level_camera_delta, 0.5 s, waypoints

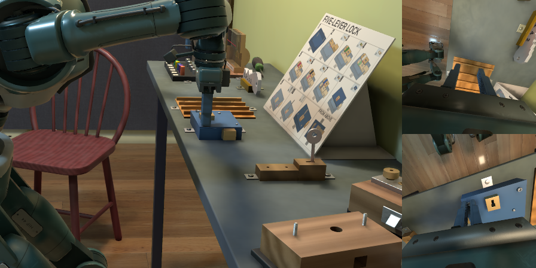R 32 394 1416, 0 100 -1, -7 1 100, 8. L 7 290 1779, 0 100 1, 99 0 16, 41. Base. Camera 438, 2 29 96, 100 -5 0

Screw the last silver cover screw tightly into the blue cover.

R499500501500632499492 L499500501500501500500 B499500500
